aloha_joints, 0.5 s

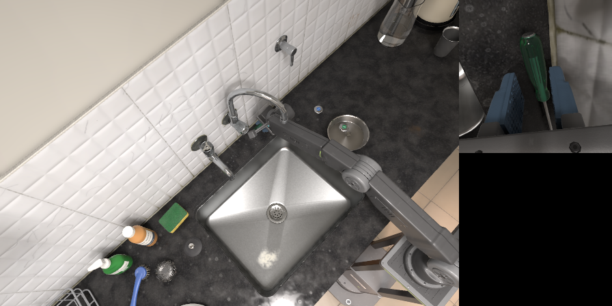R joints -2 67 45 6 40 -96, 700 -12 892, 48 9 -87, 87 5 48, 29. Camera 290 356 1914, 37 -17 -91, -67 -73 -14
[-0.034, 1.167, 0.784, 0.110, 0.692, -1.681, 0.31]

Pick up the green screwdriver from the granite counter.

[-0.042, 1.235, 0.693, 0.108, 0.715, -1.679, 0.31]
